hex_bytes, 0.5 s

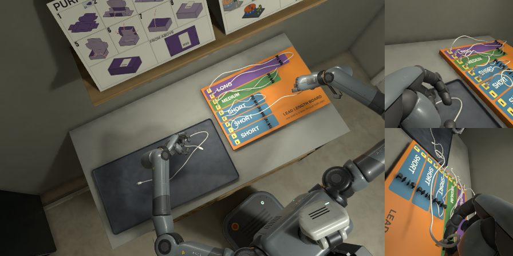R 435 1349 593, -4 96 27, -99 -1 -10, 0, tips 15 38 108, 25 54 109, 6 45 64, -14 43 57. L -88 1391 333, 76 64 -7, 6 -18 -98, 11, tips 17 -27 107, 26 -65 109, 6 -44 75, -13 -40 67. Base. Camera 1508, -5 96 29, 100 5 0

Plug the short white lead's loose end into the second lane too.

B22E957C080C9BC7F5FFF8008008008008008008008008008008008008017FE801800800800E3A800800800800800800800800800800800800800800800
